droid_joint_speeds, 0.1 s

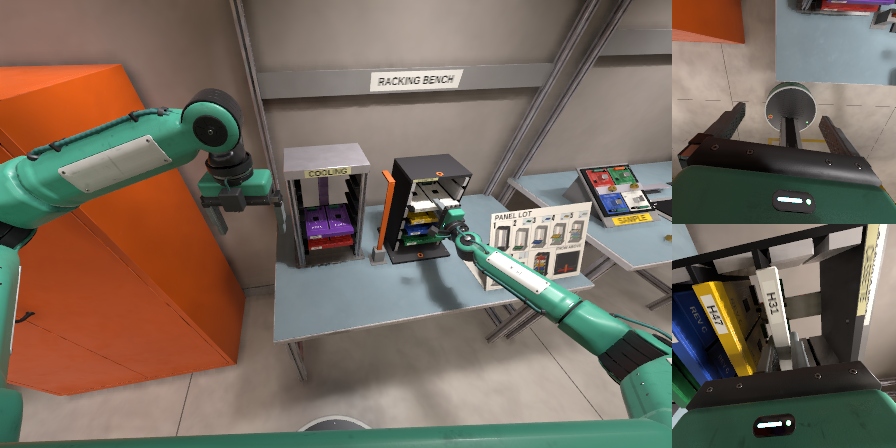R joints 35 51 -49 85 -59 -18 29, 782 -387 1019, 99 14 1, -1 0 100, 18. L joints 94 42 -74 118 102 -105 78, 475 159 1211, 0 0 -100, 0 -100 0, 110. Torso joints 732. Base. Camera 139 -3 1528, 73 -2 -68, -3 -100 0

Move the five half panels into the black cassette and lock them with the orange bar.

[0.00, 0.00, 0.00, 0.00, -0.03, 0.00, -0.01, 0.69, 0.00, 0.00, 0.00, 0.00, 0.00, 0.00, 0.00, 0.00, 0.000, 0.000, 0.000, 0.00]
